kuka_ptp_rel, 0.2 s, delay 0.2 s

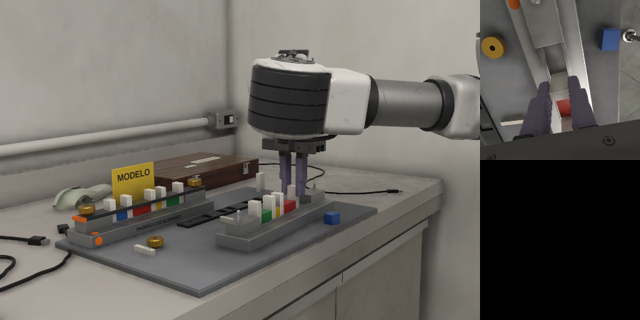R joints -71 94 82 126 -97 -93 24, 622 49 77, 1 0 -100, -98 -18 -1, 19. Torso joints 662. Camera -52 834 317, 71 -68 -18, -69 -72 -2

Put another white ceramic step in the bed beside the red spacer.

PTP_REL {A1 -0.09, A2 -0.08, A3 -0.28, A4 0.10, A5 -0.11, A6 0.08, A7 0.04}
GRIP(32.0)
